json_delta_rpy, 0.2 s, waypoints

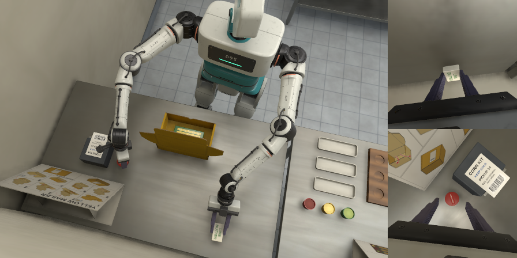R 645 -325 913, 11 -14 -98, -79 -62 0, 85. L 780 205 885, 66 13 -74, -19 98 1, 44. Base. Camera 872 119 2272, -33 -13 -93, -37 93 0

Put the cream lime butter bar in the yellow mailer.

{"right": {"position": {"x": -0.2, "y": 0.1, "z": 0.1}}, "left": {"position": {"x": -9.9, "y": 1.5, "z": 39.0}, "rotation": {"roll": -0.1, "pitch": 0.1, "yaw": 0.0}, "grip": 0.27}, "base": {"forward": -0.1, "left": -0.1, "turn_left": 0.0}}
